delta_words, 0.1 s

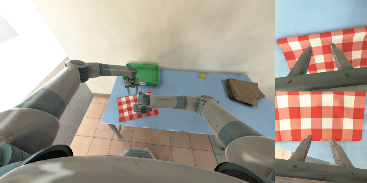R 34 709 323, -1 99 17, 100 0 7, 56. L -45 708 518, 2 100 -8, 98 0 22, 58. Base. Head 5 52. Camera 779, 0 79 61, 100 0 0

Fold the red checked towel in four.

R left 12 down 7 away 1 ccw 6 L right 12 down 8 away 11 tipaway 0 B500500500
